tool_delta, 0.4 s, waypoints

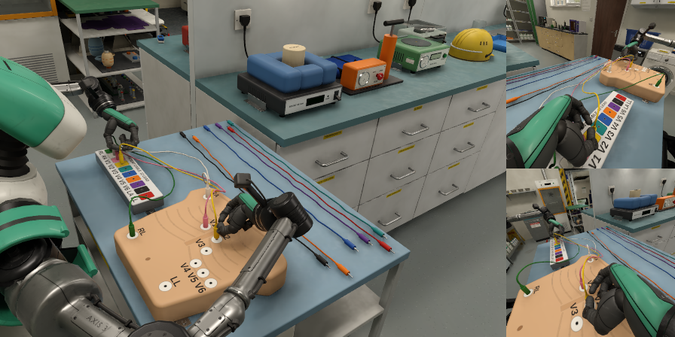R -46 585 687, -69 72 6, 9 0 100, 0, tips 18 37 107, 19 56 107, 6 43 74, -10 40 66, -22 39 60. L -347 613 1023, 1 73 -68, -100 1 0, 0, tips 17 -37 106, 19 -57 108, 6 -43 74, -10 -41 66, -22 -39 60. Base. Camera 1523, 3 53 84, 100 -5 0

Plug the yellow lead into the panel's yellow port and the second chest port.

R496500518500500500500t500500500i500500500m500500501r500500500l500500500 L496500516t500500500i500500500m500500501r500500500l500500500 B500500500
